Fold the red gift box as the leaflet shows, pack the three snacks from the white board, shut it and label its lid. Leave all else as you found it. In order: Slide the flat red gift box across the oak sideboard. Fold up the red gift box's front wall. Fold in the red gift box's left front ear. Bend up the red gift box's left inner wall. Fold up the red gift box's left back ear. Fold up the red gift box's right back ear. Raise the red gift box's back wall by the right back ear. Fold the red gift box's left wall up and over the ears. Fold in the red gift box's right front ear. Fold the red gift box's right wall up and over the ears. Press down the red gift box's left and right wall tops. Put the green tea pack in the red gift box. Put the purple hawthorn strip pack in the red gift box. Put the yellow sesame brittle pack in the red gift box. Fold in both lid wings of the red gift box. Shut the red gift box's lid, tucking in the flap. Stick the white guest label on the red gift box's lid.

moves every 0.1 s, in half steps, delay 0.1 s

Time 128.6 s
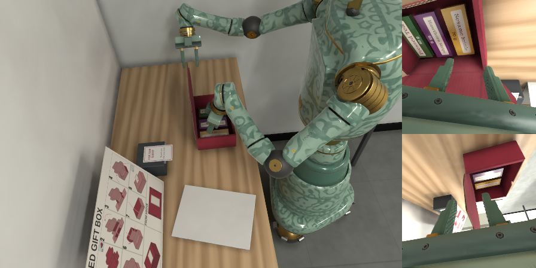C551 R471727526504577436600500507045e539699554 L492743458474594521460509409053e545716390

R499496502 L492472461512554515500e527500453
L495474461512554515496
L497474462513556513500
R501500503 L497474462513556516500
L495472461513554516500
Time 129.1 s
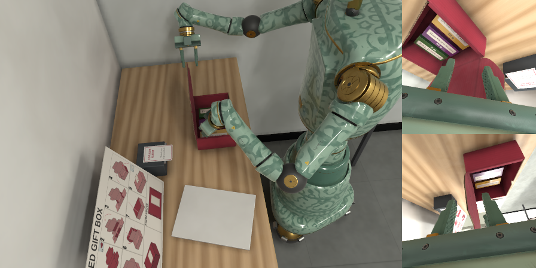C551 R471727527504577436600500507045e539698554 L490736447478587545420510440049e552715377

R499498502 L494472459513554516496e505490482
R499498502 L489470459512554515500e496488492
L469472464511546512500
R501498503 L437474475508532510500
L436480488504518505500
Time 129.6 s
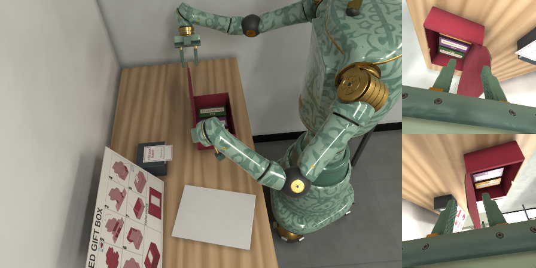C551 R470726527504577436600500507045e539697554 L486729437492578562401502484045e552711373

L463490497501508503500
hold
hold
L503498499
hold
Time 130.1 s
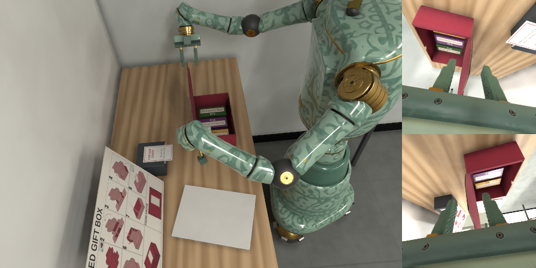C551 R470726527504577436600500507045e539697554 L477727435495576564400500493045e545707377

R499502497500498500497 L501502503500500500497
R500516486 L498518513
R502532472498500499500 L497534527499500497500
R502542465499500497500 L497542534
R502542465499500497488 L495540533501500498488
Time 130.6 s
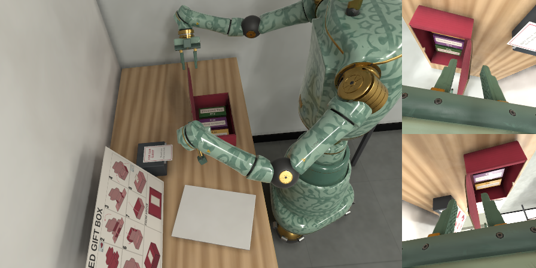C551 R470729526505577436600500507042e539698552 L477729437495576564400500493042e545709380

R502530472 L498530525
R503522481 L499520519
R503510492
hold
R500498500
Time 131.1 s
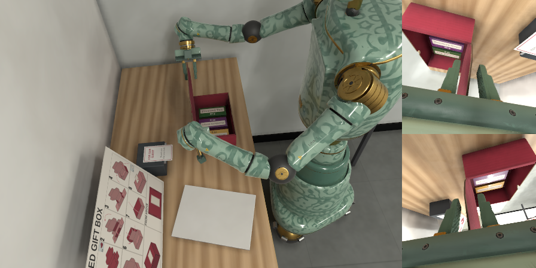C551 R471737518506576436600498507030e539701548 L476738444497576565400502493030e545712385

R500498500500500500470 L502500501500500500470
L502500501
hold
hold
hold
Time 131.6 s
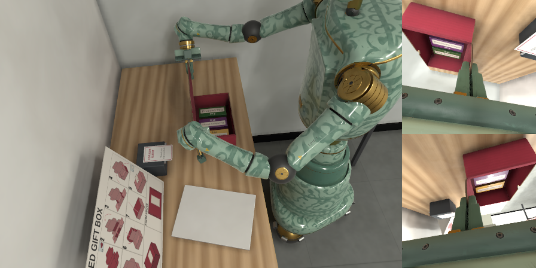C551 R470737518506576436600498507002e539701548 L476738444497576565400502493002e545712385

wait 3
R501498498
hold
hold
R506498499502512501500 L504498501499488502500
R508498498502524501500 L509498501499474502500
R511498498503538499500 L509498504497462501500e533528486
R507498497503548499500 L504498508498452499500
R503500495503552499500 L501500510498446499500
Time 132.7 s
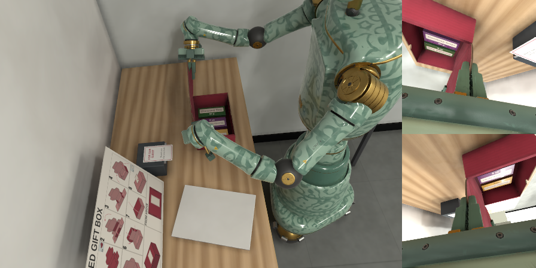C551 R471737518495576435600499491002e545710550 L477737444486576563403501476002e549715382

R502500494503554499500e547554488 L501500513497444501500
R501500491503556499500 L500500514497444501500
R501500488503556499500 L499500516497444501500
R499500487504556501500 L497500519497444501500
R499500487504556501500e532530464 L495500521497444501500e504524548
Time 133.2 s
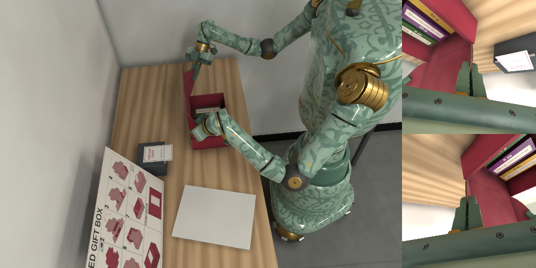C551 R472737517465576446583498444002e557724548 L477737447457577548427502432002e556722382

R496500485504556501500e526524455 L493500522497444501500e499526562
R494500484504556501500e520518453 L492500523497444501500
R492502483503554499500e514514451 L489500524497444501500
R490500483503554499500 L487500523497446501500
R488500482504552501500 L485500522497448501500
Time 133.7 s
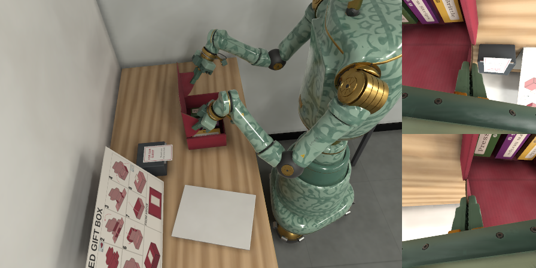C551 R470737513441577475538498407002e564730537 L475737453439577516476501403002e556728398

R487502484504550501500 L485502522499450502500
R491506489502542508500 L487504520498458511500
R494510494500530517500 L492508516497470519500
R501516498500516529500 L499514509496484531500
R503520502500506536500 L504518505496494538500e520512456
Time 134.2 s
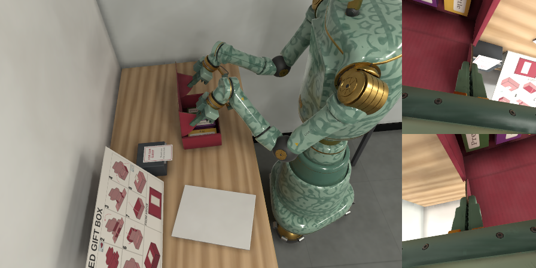C551 R468738510429571498501498400002e568732527 L472738458430571491514501401002e555729415

R507524504501500542500 L505522503495500543500e521510444
R507528504501500544500 L505524503494500544500e521508454
R511530505500502546500 L511528502495500547500e526510462
R515530503500500546500 L516528501495500547500e525510473
R516526501499500540500 L516526501494500542500e520508485
